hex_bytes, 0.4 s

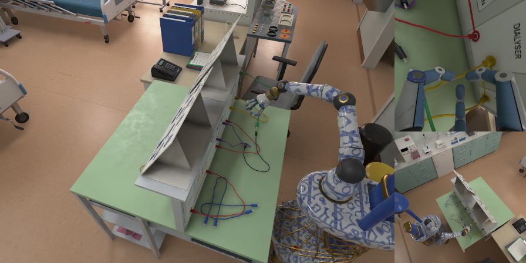R 323 1075 1114, -66 75 -2, -40 -33 85, 23, tips 0 -19 132, 17 10 133, -17 10 132. Base. Camera 1185, 0 75 66, 100 0 0

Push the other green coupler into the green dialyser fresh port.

70971C793B737BF3FDD5E800800800800800800800800800800800800
